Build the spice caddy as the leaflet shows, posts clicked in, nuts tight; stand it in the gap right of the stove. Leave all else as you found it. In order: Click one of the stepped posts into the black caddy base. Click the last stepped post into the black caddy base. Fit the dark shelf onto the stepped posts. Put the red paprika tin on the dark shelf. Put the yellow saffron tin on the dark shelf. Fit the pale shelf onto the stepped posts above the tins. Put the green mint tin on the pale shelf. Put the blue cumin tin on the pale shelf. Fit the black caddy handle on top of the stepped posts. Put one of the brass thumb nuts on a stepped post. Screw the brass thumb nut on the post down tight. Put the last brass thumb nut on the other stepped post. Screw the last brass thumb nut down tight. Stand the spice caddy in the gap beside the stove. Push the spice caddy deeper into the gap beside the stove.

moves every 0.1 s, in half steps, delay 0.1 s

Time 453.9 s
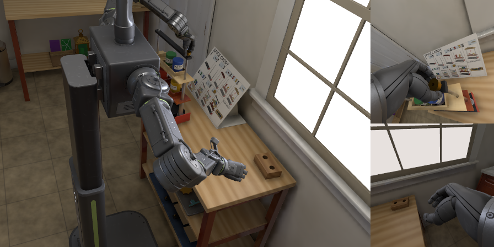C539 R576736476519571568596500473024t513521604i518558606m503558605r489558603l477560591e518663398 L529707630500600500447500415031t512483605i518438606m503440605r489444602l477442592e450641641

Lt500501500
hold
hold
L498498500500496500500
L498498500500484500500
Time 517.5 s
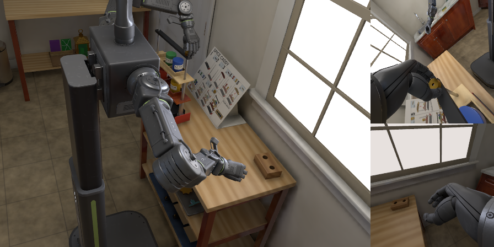C539 R576736475519571568596500473024t513521604i518558606m503558605r489558603l477560591e518663398 L529707630500600499455501589022t517477604i517442606m503444605r489450602l477448592e448654644

hold
hold
L498500500t489483494i501514496
hold
L498500500500498500500t494491498i500507499m500503499
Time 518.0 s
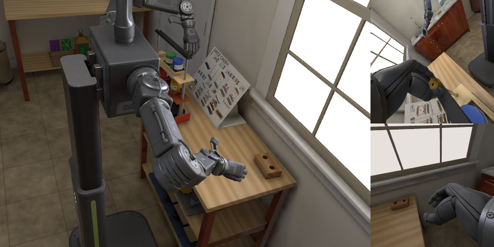C539 R576736476519571568596500473024t513521604i518558606m503558605r489558603l477560591e518663398 L529707630500600499459501591022t518477604i517442606m503444605r489450602l477448592e449654644

L498500500500490500500t502500500i499498500m500501500
L498500498500476500500t502501500i499497500m500500499r500499500l500499500
L498500498500460500500t501502500i499497500m500499500r500498500l500498500e466500498
L498500500500442500500t500502500i499498500m500498500r500497500l500497500
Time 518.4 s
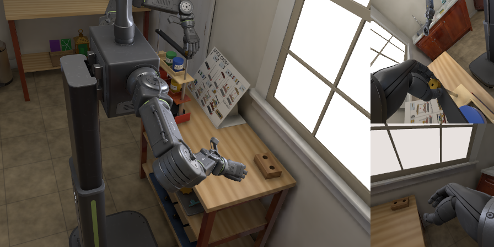C539 R576736476519571568596500473024t513521604i518558606m503558605r489558603l477560591e518663398 L529707630500600499454501589024t518479604i518441606m503443605r489450602l477448592e448655644

L498498500500426500500t500502500i499497500m500497500r500496500l500496500
L496498498500422498500t498506500i500495500m500494500r500489500l500490500
L498496496500426498500t496505500r500489500l500489500
L498496498500442498500i501498500
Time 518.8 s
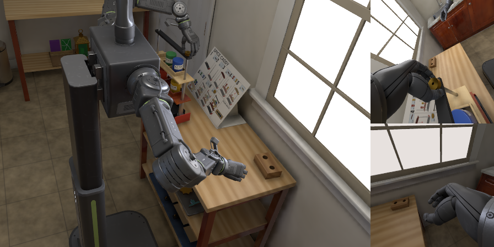C539 R576736476519571568596500473024t513521604i518558606m503558605r489558603l477560591e517663398 L529708630499600500425500566031t518482604i517437606m503439605r489444602l477442592e440656643

L500498498500464498500t497501500
hold
hold
Lt499500500
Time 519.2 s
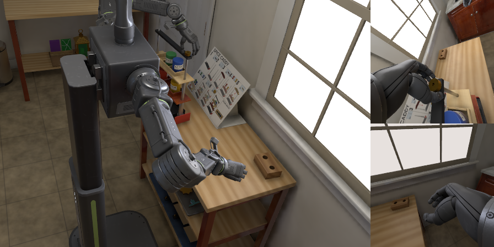C539 R576736476519571568596500473024t513521604i518558606m503558605r489558603l477560591e518663398 L529707630500600500410500545037t514485604i518435606m503436605r489436602l477434592e435658642

hold
hold
hold
Lt500495500i500506500m501505500r500505500l500504500
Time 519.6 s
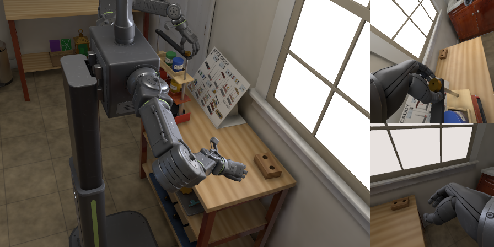C539 R576736476519571568596500473024t513521604i518558606m503558605r489558603l477560591e517663398 L529707630501600500410501544037t513485604i518435606m503436605r489436602l477434592e435658642

Ll500509500
Li500507500m500505500r500505500
Lt500496500i500506500m500505500r500505500l500503500
Lt499500500i500502500m500501500r500505500l500503500
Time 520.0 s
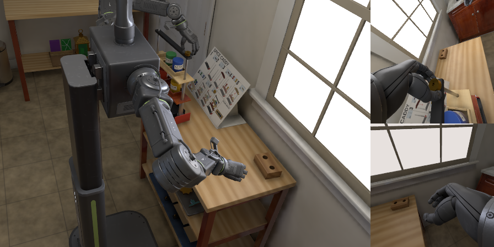C539 R576736476519571568596500473024t513521604i518558606m503558605r489558603l477560591e518663398 L529707630501600500410501544027t513481604i518442606m503441605r489441602l477442592e435658642

Lt501481494i500512496m500504498r500505500l500504500
Lt504463483i499522491m500509496
Lt507454472i499527487m500512494r500502500
L498498498500508500500i499528487m501512495
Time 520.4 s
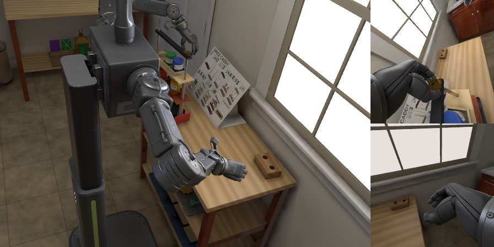C539 R576736476519571568596500473024t513521604i518558606m503558605r489558603l477560591e517663398 L529707630501600500410501544021t512477603i517443605m503444604r489447602l477446592e435658642

L498496498500524500500t508457474i499530486m501514495r500503500l500502500
L500496498500538500500t507461478i499528488m501513496
L500496496500544500500t506465483i499525491m500511497
L498498496500548500500t503471487i499521493m500508497
